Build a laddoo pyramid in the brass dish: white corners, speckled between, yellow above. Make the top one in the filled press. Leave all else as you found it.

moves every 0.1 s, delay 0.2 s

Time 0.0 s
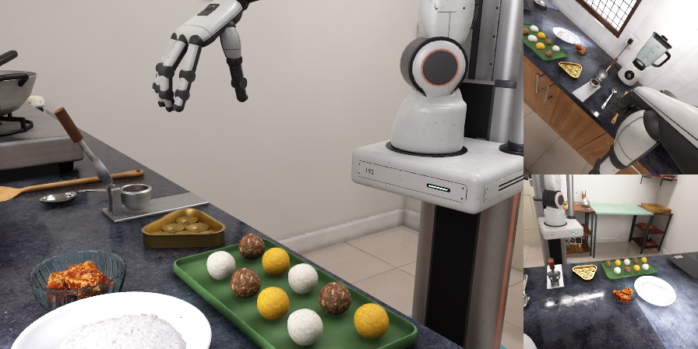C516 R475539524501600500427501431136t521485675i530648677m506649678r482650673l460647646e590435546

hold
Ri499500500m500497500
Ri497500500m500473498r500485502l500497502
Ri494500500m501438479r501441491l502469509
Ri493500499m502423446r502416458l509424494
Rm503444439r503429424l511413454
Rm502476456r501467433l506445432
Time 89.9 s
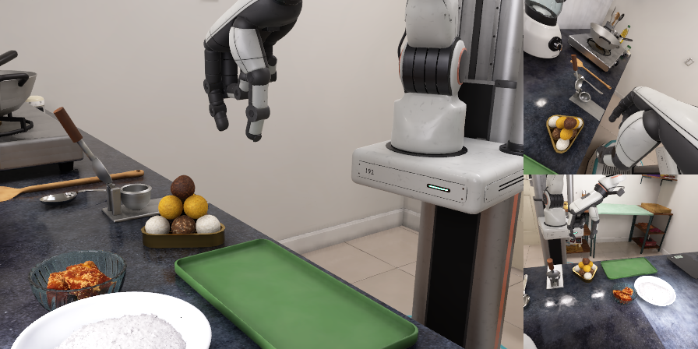C516 R490536449500600500444500583040t521524677i521608678m509562605r486557594l470555584e566446510

hold
hold
hold
hold
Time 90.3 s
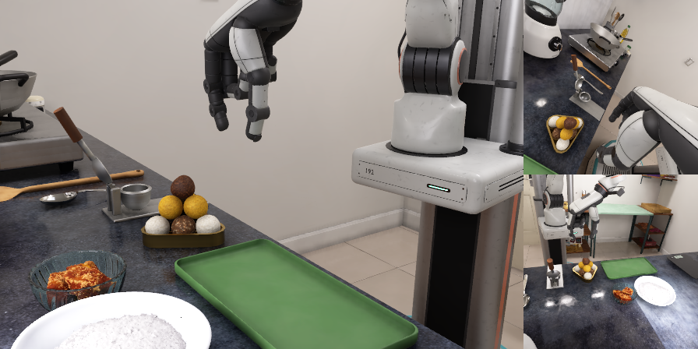C516 R490536449500600500444500583040t521524677i521608678m509562605r486557594l470555584e566446510

done
